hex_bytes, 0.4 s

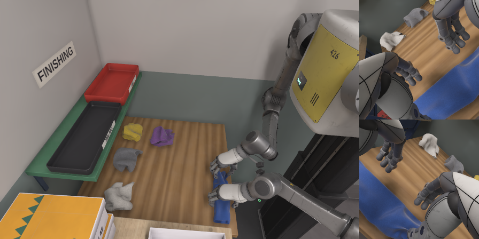R 234 817 543, -1 100 0, -100 -1 -9, 45, tips 14 20 134, 25 81 136, 6 81 135, -12 81 132. L 218 823 415, -1 100 0, 97 1 -25, 71, tips 11 -7 134, 25 -95 136, 6 -94 135, -11 -94 131. Base. Camera 885, 3 66 75, 100 -4 0

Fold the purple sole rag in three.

79395E6756CD80B80090780080080080080080080080080080080080079A67A60992A8007F479680C7A880080085A800800856801801857800800800800
